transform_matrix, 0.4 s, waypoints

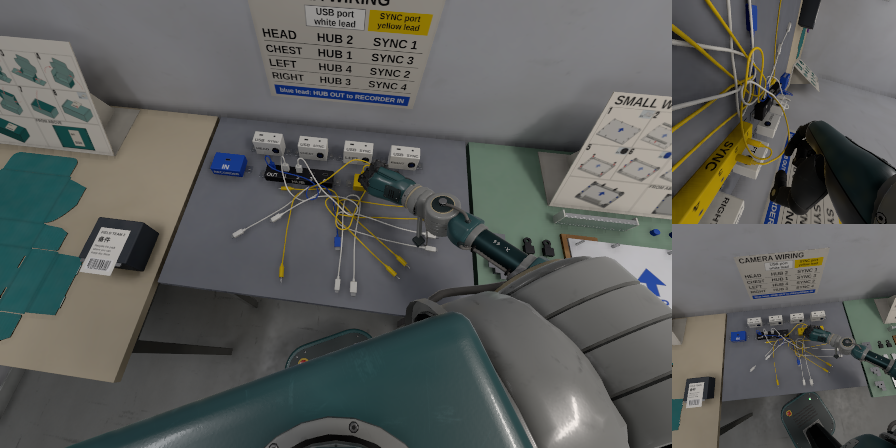R 492 -265 104, 87 -27 -42, 32 95 6, 12, tips 17 28 107, 17 66 107, 7 43 74, -10 40 66, -22 39 60. Base. Head -18 65. Camera 108 -24 741, 39 -13 -91, -31 -95 0
matrix: -0.385 0.320 0.866 0.492 0.186 0.946 -0.267 -0.265 -0.904 0.059 -0.424 0.104; gripper: 0.012; thumb: 0.017 0.028 0.107; index: 0.017 0.066 0.107; middle: 0.007 0.043 0.074; ring: -0.010 0.040 0.066; little: -0.022 0.039 0.060
base: 0.000 0.000 0.000
head: -0.316 1.142

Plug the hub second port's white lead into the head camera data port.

matrix: -0.384 0.319 0.866 0.472 0.187 0.946 -0.266 -0.256 -0.904 0.060 -0.423 0.128; thumb: 0.018 0.027 0.106; little: -0.022 0.040 0.059
